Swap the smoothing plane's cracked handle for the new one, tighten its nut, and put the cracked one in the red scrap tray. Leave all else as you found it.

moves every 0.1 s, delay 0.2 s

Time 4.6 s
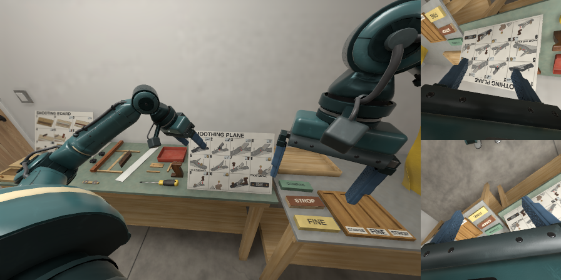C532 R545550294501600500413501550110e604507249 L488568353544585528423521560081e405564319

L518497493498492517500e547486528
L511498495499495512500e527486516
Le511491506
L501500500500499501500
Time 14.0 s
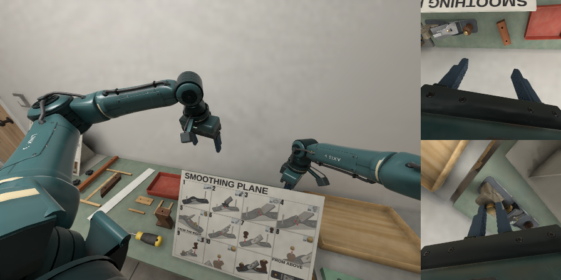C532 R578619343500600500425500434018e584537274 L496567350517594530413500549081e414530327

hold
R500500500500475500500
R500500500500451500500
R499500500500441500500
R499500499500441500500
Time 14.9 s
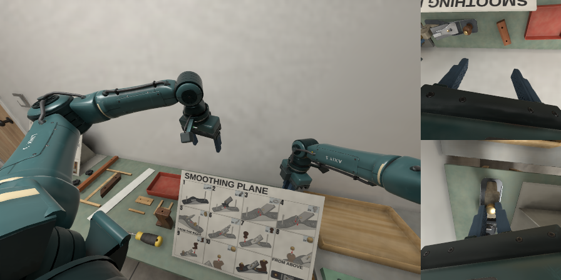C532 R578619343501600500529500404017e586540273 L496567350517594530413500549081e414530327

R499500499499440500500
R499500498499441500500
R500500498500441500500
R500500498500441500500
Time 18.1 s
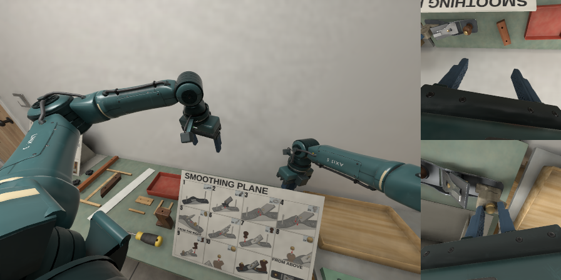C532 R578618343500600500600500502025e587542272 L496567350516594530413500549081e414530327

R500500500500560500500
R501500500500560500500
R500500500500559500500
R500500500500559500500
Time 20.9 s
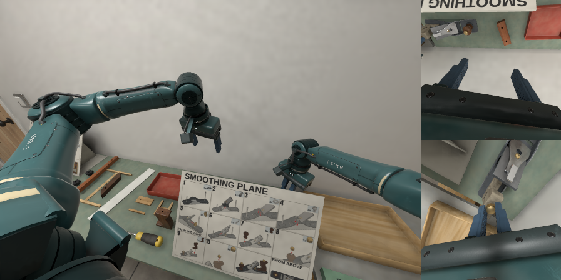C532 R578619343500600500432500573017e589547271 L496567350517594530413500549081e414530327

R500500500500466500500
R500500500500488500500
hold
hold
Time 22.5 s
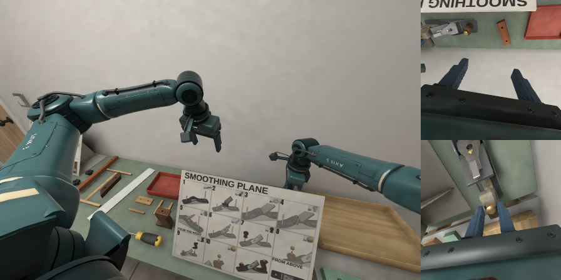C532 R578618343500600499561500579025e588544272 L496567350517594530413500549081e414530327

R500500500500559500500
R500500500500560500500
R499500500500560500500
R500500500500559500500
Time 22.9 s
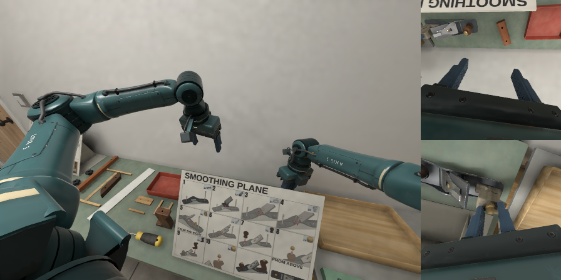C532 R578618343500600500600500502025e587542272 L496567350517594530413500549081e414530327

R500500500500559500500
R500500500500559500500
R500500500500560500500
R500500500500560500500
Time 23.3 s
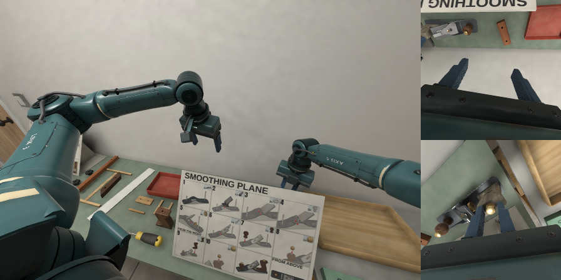C532 R578618343500600500564500423025e587541273 L496567350517594530413500549081e414530327

R500500500500559500500
R500500500500551500475e496494502
R500500500500510500500
R500500500500465500500
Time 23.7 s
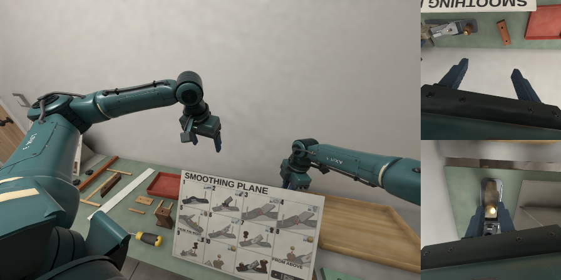C532 R578618343500600500481500402025e586539273 L496567350517594530413500549081e414530327

R500500500500445500500
R500500500500440500500
R500500500500440500500
R500500500500440500500
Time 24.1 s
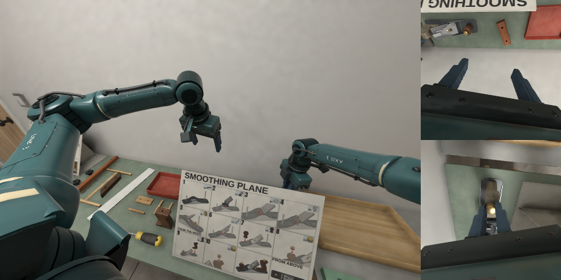C532 R578618343500600500529500404017e586541273 L496567350517594530413500549081e414530327

R500500500500441500500
R500500499500440500500
R500500499500441499500
R500500499500440499500
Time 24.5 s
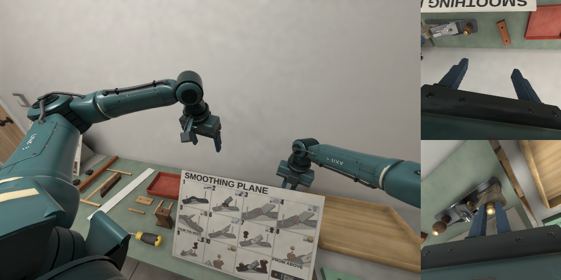C532 R578618343500600500593500463017e587543272 L496567350517594530413500549081e414530327

R500500499500440500500
R500500499499441500500e499500500
R500500499499440500500
R500500499500440500500
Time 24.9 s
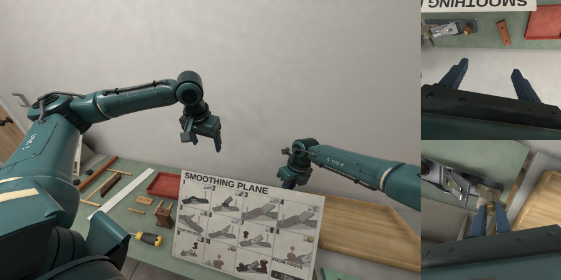C532 R578618343500600500587500549017e588543272 L496567350517594530413500549081e414530327

R500500500500440500500
R500500500500440500500
R500500500500441500500
R500500500500440500500
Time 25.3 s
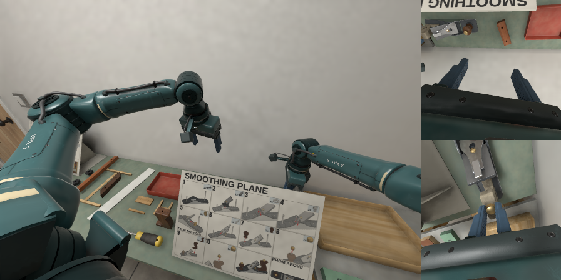C532 R578618343500600500515500599017e588545272 L496567350517594530413500549081e414530327

R500500500500441500500
R500500500500440500500
R500500500500440500500
R500500500500449500510
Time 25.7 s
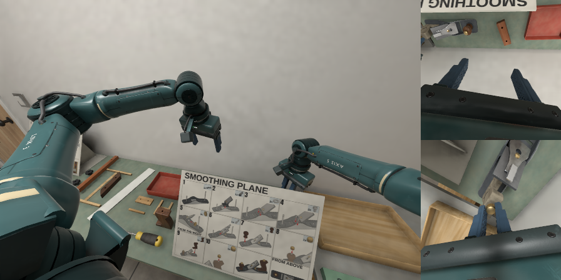C532 R578618343500600500432500573017e589546271 L496567350517594530413500549081e414530327

R500500500500491500508
R500500500500535500500
R500500500500555500500e499494501
R500500500500559500500
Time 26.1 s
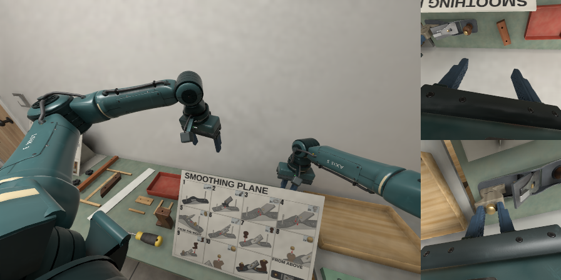C532 R578618343500600500410500543025e589547271 L496567350517594530413500549081e414530327

R500500500500560500500
R500500500500560500500
R500500500500560500500
R500500500500559500500
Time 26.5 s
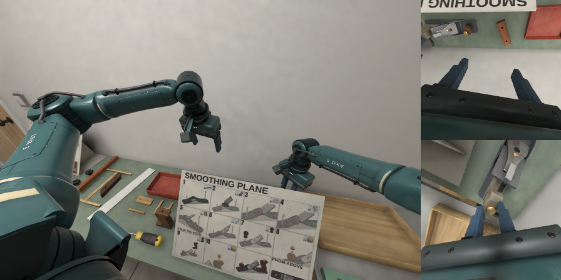C532 R578618343500600500476500597025e588545272 L496567350517594530413500549081e414530327

R500500500500559500500
R500500500500559500500
R500500500500560500500
R500500500500560500500
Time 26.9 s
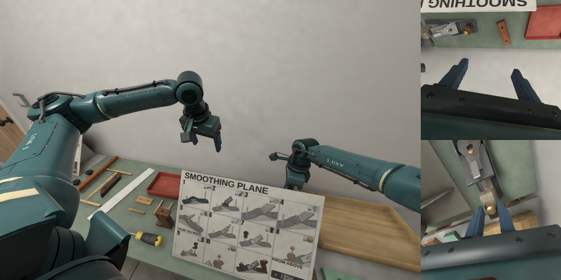C532 R578618343500600500561500579025e588544272 L496567350517594530413500549081e414530327

R500500500500560500500
R500500500500559500500e498493502
R500500500500559500500
R500500500500560500500
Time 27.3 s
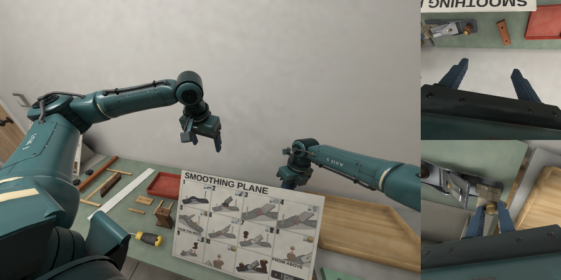C532 R578618343500600500600500502025e587543272 L496567350517594530413500549081e414530327

R500500500500559500500
R500500500500559500500
R500500500500560500500
R500500500500556500500
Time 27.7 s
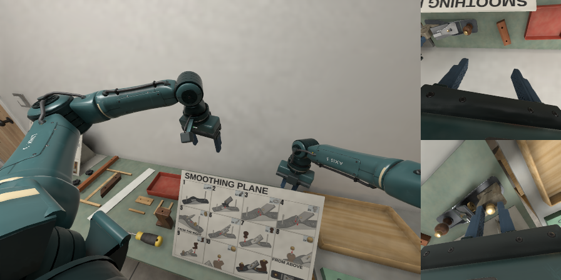C532 R578619343500600500564500423025e587541273 L496567350517594530413500549081e414530327

R500500500500535500500
R500500500500512500500
hold
hold
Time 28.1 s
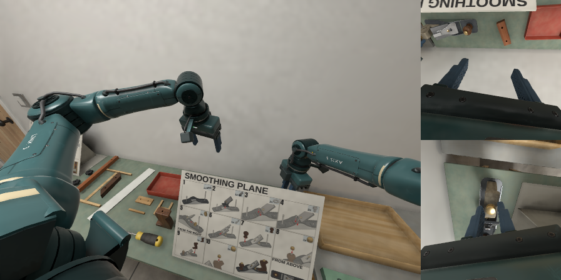C532 R578619343500600500505500400025e586540273 L496567350517594530413500549081e414530327

R500500500500475500475
R500500500500450500500
R500500500500441500500
R500500500500441500500
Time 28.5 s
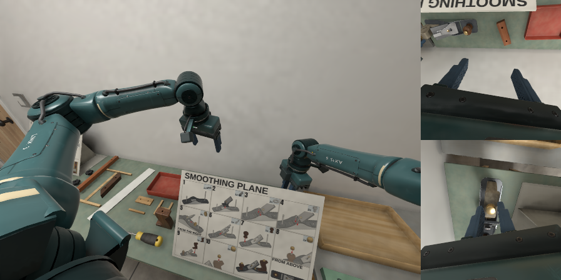C532 R578619343500600500530500405025e587541273 L496567350517594530413500549081e414530327

R500500500500440500500
R500500500500440500500
R500500500500441500500
R500500500500440500500e500500500
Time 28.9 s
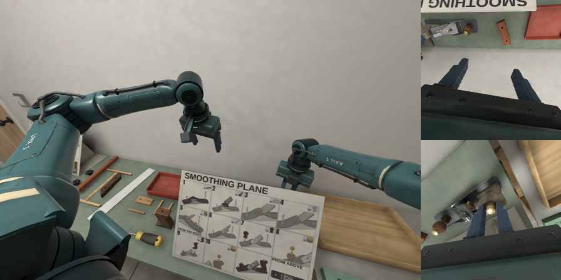C532 R578619343500600500593500463018e587543272 L496567350517594530413500549081e414530327

R500500500500440500500
R500500500500441500500
R500500500500441500500
R500500500500441500500
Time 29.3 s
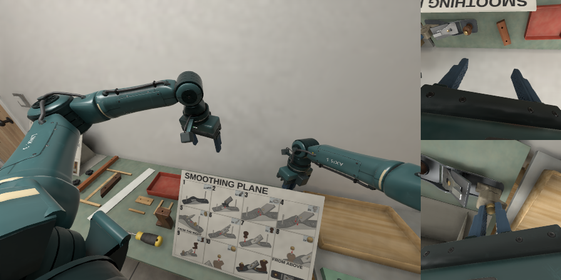C532 R578618343500600500587500550017e588544272 L496567350517594530413500549081e414530327

R500500500500441500500
R500500500500440500500
R500500500500440500500
R500500500500441500500
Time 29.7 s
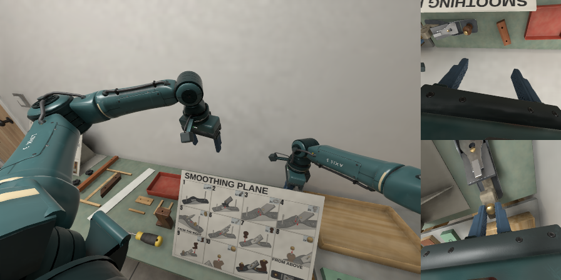C532 R578618343501600500515500599017e588545272 L496567350517594530413500549081e414530327

R500500500500440500500
R500500500500440500500
R500500499500441500500
R500500499500449500510
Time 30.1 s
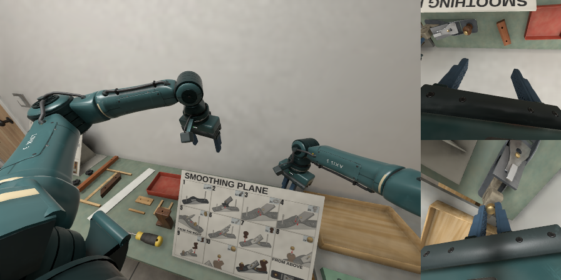C532 R578618343500600500432500573017e589547271 L496567350517594530413500549081e414530327

R500500499500490500508
R500500500500535500500e498497502
R500500501500556500500
R499499501500560500500
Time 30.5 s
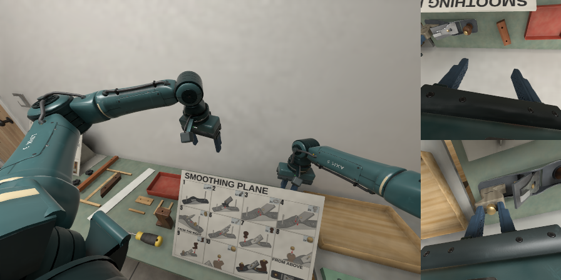C532 R578618343500600500409500542025e589546271 L496567350517594530413500549081e414530327

R500500500500560500500
R500500500500559500500
R500500500500559500500
R500500500500560500500e499496500
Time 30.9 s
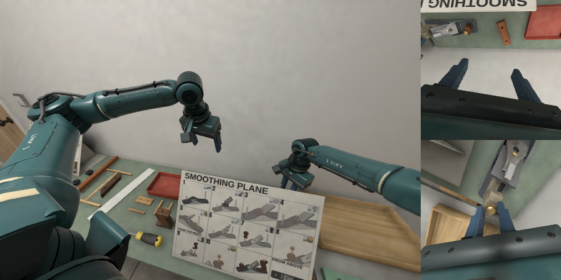C532 R578618343501600500476501597025e588546272 L496567350517594530413500549081e414530327

R500500500501560500500
R500500500501559500500
R501500500500559500500
R500500500500560501500
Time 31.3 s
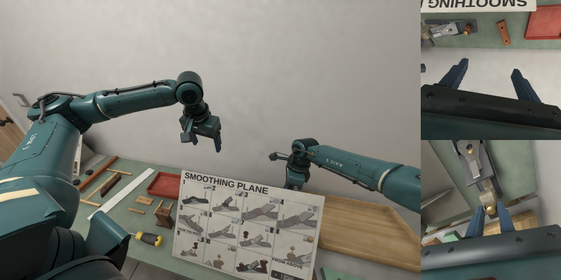C532 R578618343501600500561500579025e588544272 L496567350517594530413500549081e414530327

R499500500500560500500e498495501
R500500500500559500500
R500500500500559500500
R500500500500560500500
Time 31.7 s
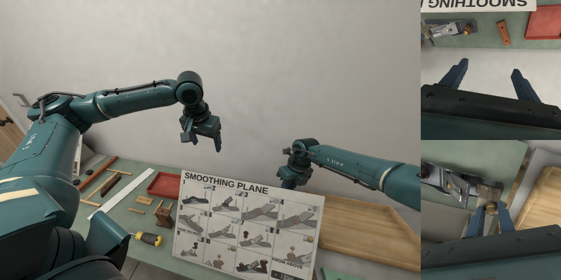C532 R578618343500600500600500502025e587542272 L496567350516594530413500549081e414530327

R500500500500560500500
R500500500500559500500
R500500500500559500500
R500500500500551500475e497494501
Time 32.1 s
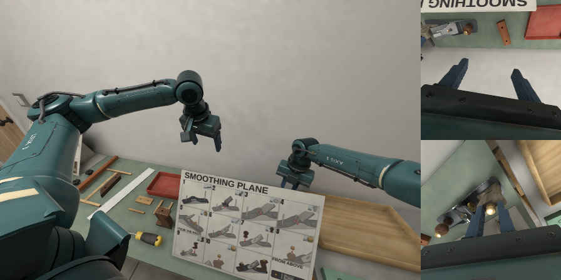C532 R578618343500600500564500423025e587541272 L496566350517594530413500549081e414530327

R500500500500511500500
R500500500500466500500
R500501500500444500500
R500501499500441500500
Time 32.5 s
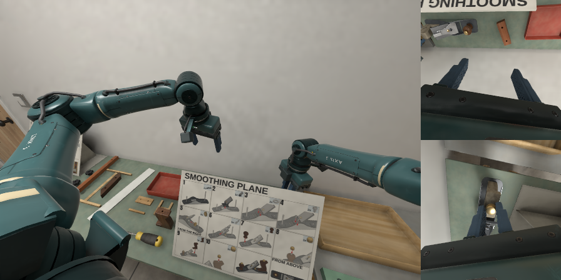C532 R578619343500600500530500405018e586541273 L496567350517594530413500549081e414530327

R500501499500441500500
R500501499500440500500
R500501499500440500500
R500501499500440500500
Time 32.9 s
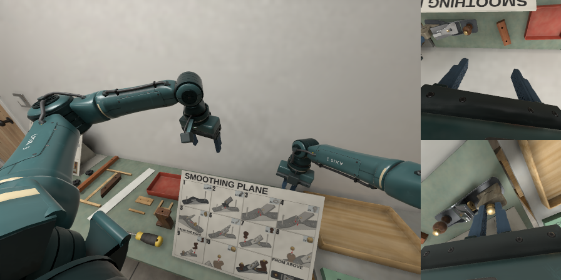C532 R578619343500600500593500463017e588543272 L496567350517594530413500549081e414530327

R500501499500440500500
R500501499500441499500
R500501499500441499500
R501501499499440500500
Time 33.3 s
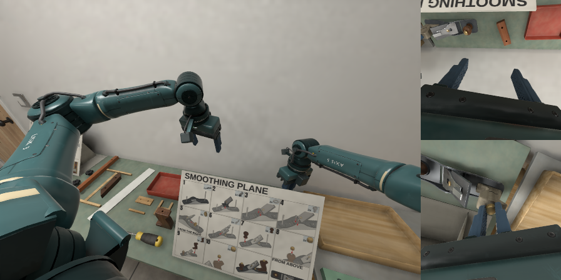C532 R578618343500600500587500550017e588544272 L496567350517594530413500549081e414530327

R501501499499441500500
R501501499500441500500e500499501
R501501499500440500500
R501501500500440499500
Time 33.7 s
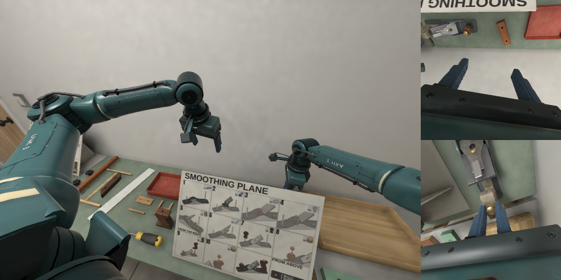C532 R578618343500600500515500599017e589545272 L496567350517594530413500549081e414530327

R501501500500440499500
R501501500500440500500
R501501500500441500500
R501501500500445500500
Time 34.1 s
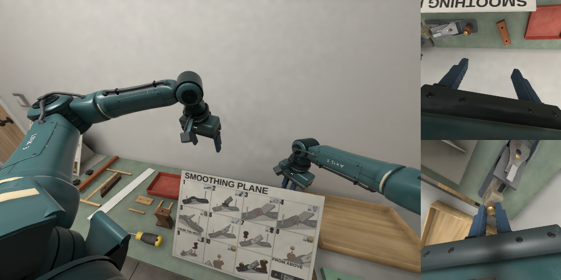C532 R578618343500600500432500573017e589546271 L496567350517594530413500549081e414530327

R500501500500465500500
R500501500500488499500
hold
R500501500500500500500
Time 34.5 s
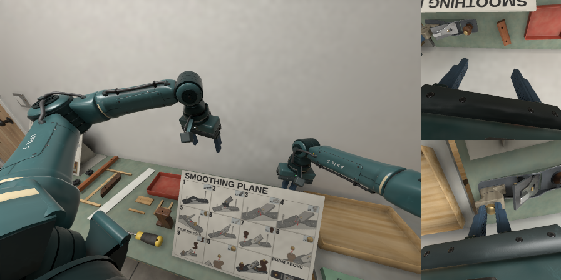C532 R578618343500600500402500518017e589547271 L496567350517594530413500549081e414530327

hold
R500501500500504500510
R500501500500525500508
R500500500500548500500
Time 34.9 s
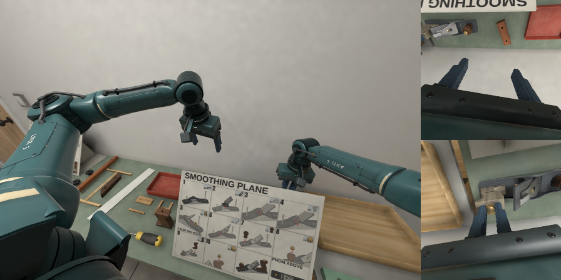C532 R578618343500600500402500519021e589547271 L496567350517594530413500549081e414530327

R500499501500558500500
R500499501500560500500
R500500500500560500500
R500500500500560500500e499495500
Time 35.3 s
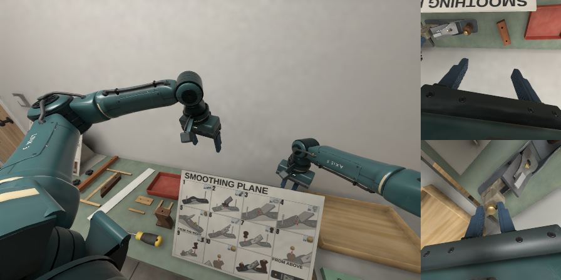C532 R578618343500600500445501583025e588546272 L496567350517594530413500549081e414530327

R500500500500559500500
R500500500500560500500
R500500500501559500500
R500500500501560500500
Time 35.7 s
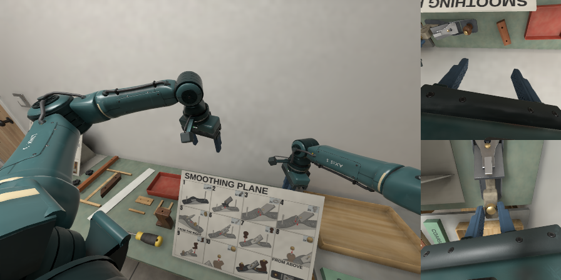C532 R578619343500600499531501595025e588545272 L496567350517594530413500549081e414530327

R500500500500560500500
R500500500500559500500
R500500500500559500500e498494501
R500500500500559500500
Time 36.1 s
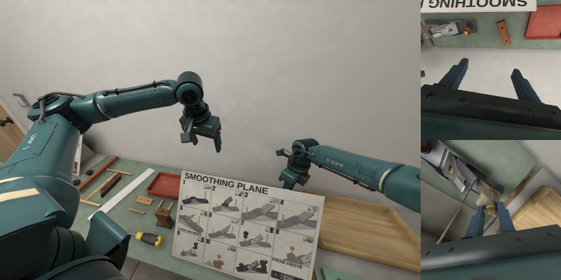C532 R578619343501600500594500535025e588544272 L496567350517594530413500549081e414530327

R500500501500560500500
R500500500500560500500
R500500500500560500500
R500500500500559500500
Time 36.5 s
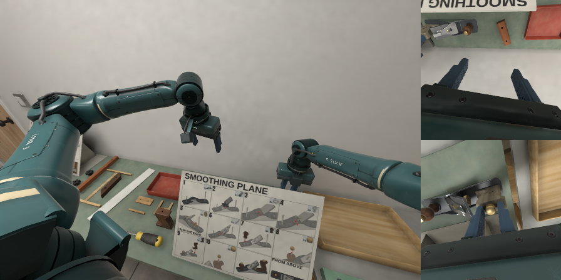C532 R578619343500600500586499448025e587543272 L496567350517594530413500549081e414530327

R499500500500560500500
R500500500500551500475
R500500500500510500500
R500500500500465500500
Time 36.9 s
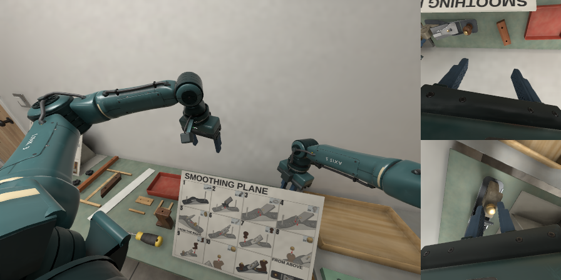C532 R578619343500600500518500402022e586541273 L496567350517594530413500549081e414530327

R500500500500444500500
R500500500500440500500
R500500500500440500500
R500500500500441500500e501500499
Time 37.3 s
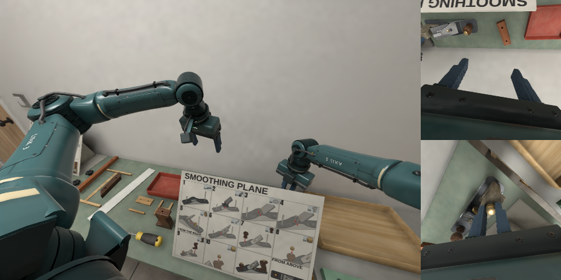C532 R578619343500600500576500435017e587543272 L496567350517594530413500549081e414530327

R500500500500440500500
R500500500500440500500
R500500500500441500500
R500500500500440500500
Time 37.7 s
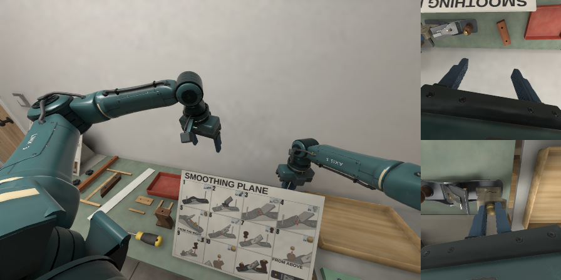C532 R578618343500600500598500518017e588543272 L496567350517594530413500549081e414530327

R500500500500441500500
R500500500500441500500
R500500500500441500500
R500500500500440500500
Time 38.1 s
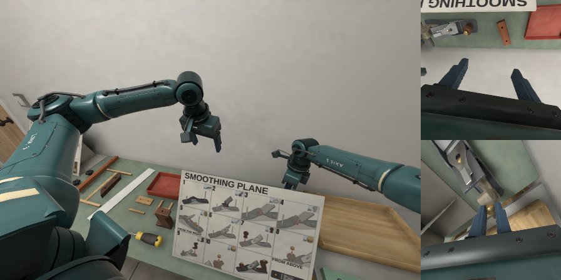C532 R578618343500600500547500588017e588545272 L496567350517594530413500549081e414530327

R500500500500439500500
R500499500500440500500
R500499500500440500500
R500500499500440500500
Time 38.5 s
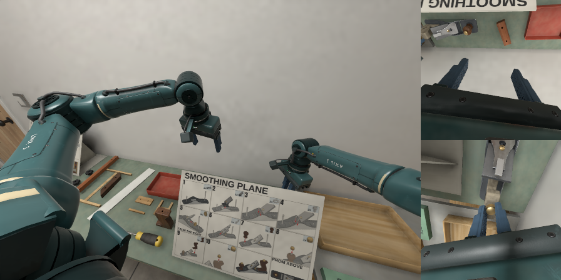C532 R578618343500600500460500592017e589546271 L496567350517594530413500549081e414530327

R500500499500441500500e500497501
R500499500500445500500
R500498500500466500500
R500498500500488500500
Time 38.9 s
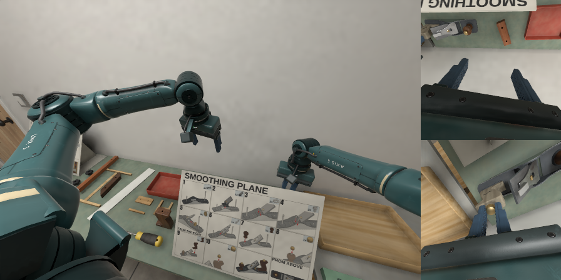C532 R578618343500600500404500528017e589546271 L496567350517594530413500549081e414530327

hold
R500499500
hold
hold
R500490500 L511505498498510501500
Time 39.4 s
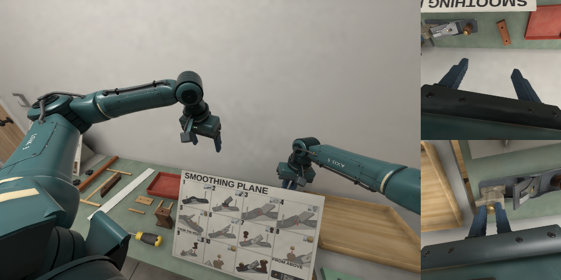C532 R578617343500600500402500518017e589545271 L496567350517594530413500549081e414530327

R502481500 L523512496497523502497
R510480498500503500500 L536519494495535504500
R520485495500506500500 L546524493495545506497
R536489491500511500500 L551527492496550507500
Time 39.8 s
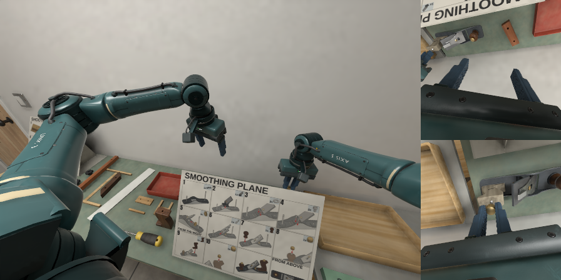C532 R579611343500600500402500520017e591542270 L506571348521596520432500574078e421532331

R550493488500516500500 L552528491497552508500e557508516
R557496486500518500500 L550528491499552509500e560506511
R558496485499519500500 L550528492501553509497e567508506
R551496486499517500500 L549527494503553508500e568510500
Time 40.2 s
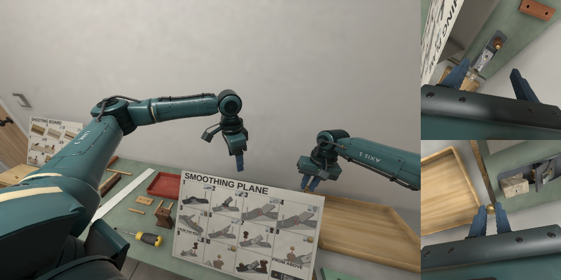C532 R599608338500600500408500540017e600540264 L527584345515599500503500600077e445535337

R543497489500513500500 L548528496505553508500e568510493
R531498492500510499500 L549528496507553507500e565508486
R520499495500507500500 L550527497508553505500e562510482
R510498498 L550525499510552503500e556511478
